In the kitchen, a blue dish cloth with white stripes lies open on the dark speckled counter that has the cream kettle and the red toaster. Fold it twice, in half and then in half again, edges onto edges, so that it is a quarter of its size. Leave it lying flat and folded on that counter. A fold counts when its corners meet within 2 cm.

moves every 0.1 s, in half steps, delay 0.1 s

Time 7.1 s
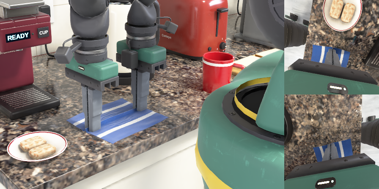C523 R502604470500600500572500430002e560488446 L477604444500600500428500570002e480489381

Re530534541
Re537548550
Re538548544
R500498502e527542531 L500500500
R500482502e516520518 L500482500
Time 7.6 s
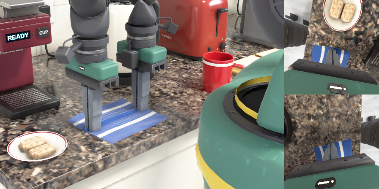C523 R502604470500600500572500430002e568496456 L477604444500600500428500570002e480489381

R498462502 L498462502
R494438503504500502500 L494438503502500502500
R489424507505500507500 L491424507506500505500
R484418517509500509500 L484418517509500507500e506462482
R480426520509500509500 L480426520509500509500e506468484
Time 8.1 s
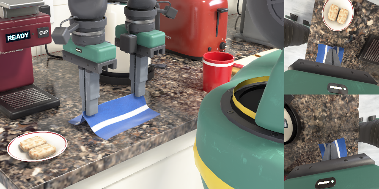C523 R501595471499600501572502430002e572492458 L476595446499600501428498569002e481482378

R480444520511500511500 L480442520511500511500e509472489
R484462517515500513500 L484462517515500515500e515468489
R495482508520500520500 L495482506520500522500
R507496495526500527500 L505498494524500526500
R517510486527500529500e522442480 L516510483527500529500
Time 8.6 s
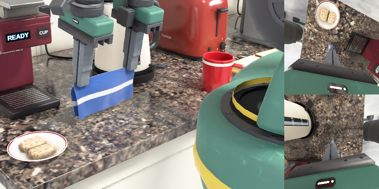C523 R496581476486598514570520432002e576481456 L471581450486598514430480568002e484471374

R524516478526500527500e507448473 L522516478527500529500
R529524475522500524500e498466476 L527524474522500524500e569468533
R531530475520500520500e495488487 L529530473518500520500
R531538471518500518500 L529536469518500518500
R536542465516500518500 L534540465518500518500
